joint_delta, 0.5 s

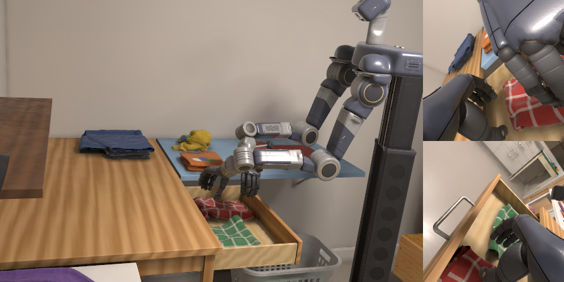R joints -27 33 -4 58 38 -79 -83, 441 121 830, 10 3 -99, -33 94 -1, 50, tips 15 14 124, 21 79 125, 4 79 125, -13 80 122, -28 82 109. L joints 2 25 14 65 41 -70 -89, 578 169 831, 27 -7 -96, -46 87 -20, 50, tips 15 -15 124, 21 -79 125, 4 -80 125, -12 -80 122, -28 -82 109. Torso joints 653. Base. Camera 557 1829 1493, 2 -96 -27, -99 -5 9

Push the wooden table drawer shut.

R503514498541498455533501t500500500i500500500m500500500r500500500l499499500 L479511517554460461558501t500500500i500499500m500500500r500500500l499501500 B500500500
